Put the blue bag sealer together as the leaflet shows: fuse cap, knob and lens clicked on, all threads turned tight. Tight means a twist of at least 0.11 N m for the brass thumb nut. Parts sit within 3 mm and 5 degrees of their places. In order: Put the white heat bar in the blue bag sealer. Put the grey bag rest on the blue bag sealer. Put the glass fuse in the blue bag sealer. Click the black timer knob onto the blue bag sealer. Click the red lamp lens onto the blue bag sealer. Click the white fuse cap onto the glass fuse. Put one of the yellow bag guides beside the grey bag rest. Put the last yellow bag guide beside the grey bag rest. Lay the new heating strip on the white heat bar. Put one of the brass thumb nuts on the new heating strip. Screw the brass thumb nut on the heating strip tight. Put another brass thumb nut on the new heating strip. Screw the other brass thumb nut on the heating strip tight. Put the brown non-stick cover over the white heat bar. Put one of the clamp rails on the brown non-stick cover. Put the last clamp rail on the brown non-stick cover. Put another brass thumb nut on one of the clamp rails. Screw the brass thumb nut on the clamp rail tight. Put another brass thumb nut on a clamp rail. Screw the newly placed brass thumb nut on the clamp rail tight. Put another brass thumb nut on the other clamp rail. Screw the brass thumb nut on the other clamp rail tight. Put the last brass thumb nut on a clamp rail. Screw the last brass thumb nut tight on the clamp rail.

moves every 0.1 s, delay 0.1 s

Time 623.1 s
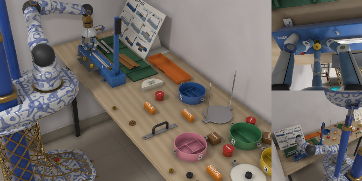C536 R427798777501600501508501400019t500483647i516510647m486509646e359715735

R500500499499445500500i503501499m498501500e506490498
R501499499499444500500i502501500
R500500500499444500500i500499500m499500500e507489498
R501500500499444500500t500499499
R500500500500444500500m499500500e508487497
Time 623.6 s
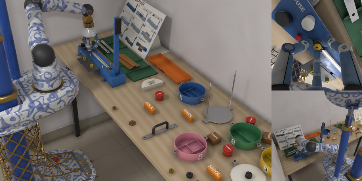C536 R427799776500600500591500459023t500480647i518510647m484510646e363709734

R500499500500444500500
R500499500500444500500e509487496
R500500500500444500500
R500500500499444500500t500501500
R501499500499444500500e511488495
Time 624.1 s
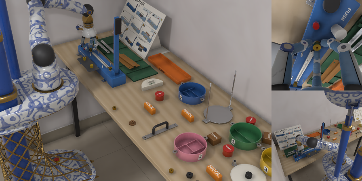C536 R427798777500600500578500562024t500480646i517510647m483510646e369701731

R500499500500444500500
R500500500500444500500e512488495
R500499500499444500500
R500499500499444500500e513489495
R500500500500444500500
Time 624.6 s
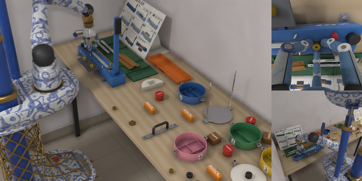C536 R427798777500600500482500598023t500480646i517510647m483510646e376694729

R500500499500444500500e515490494
R500499500500444500500
R500499500500445500500
R500500500499463500500e509496497
R500500500499487500500
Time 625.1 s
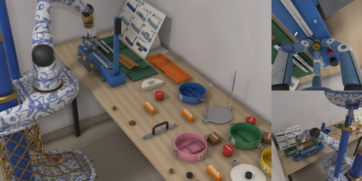C536 R427798777500600500409500541023t500480646i517510647m483510646e384690725

R500500500500498500500
hold
hold
hold
Rt500503500i497498500m502498500
R499500500500503500500t500505500i495497500m503498500
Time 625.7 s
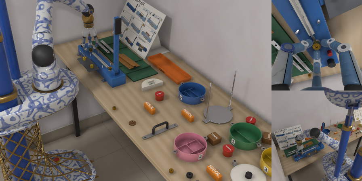C536 R427798777500600500408500539023t500481646i517510647m483510646e384690725

R499500500500512500500i495497500m504498500
R500500499500523500500t500499500i495497499m504498500
R500500500500538500500i499500499m504498500e488507505
R500500500500551500500t500504498i496498497m503498498
R500500500500556500500t500508497i491496495m507495496e485511507
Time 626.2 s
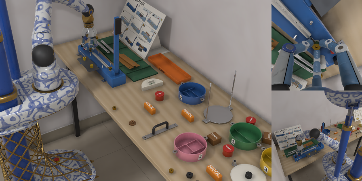C536 R427798777500600500435500576017t500482647i514507647m487509647e379692727

R500500499501557500500t500511496i487493494m510493494
R500499500501557500500m510492494e485511506
R500499500500557501500
R500500500500557500500i488494494e487513506
R500500499500557500500
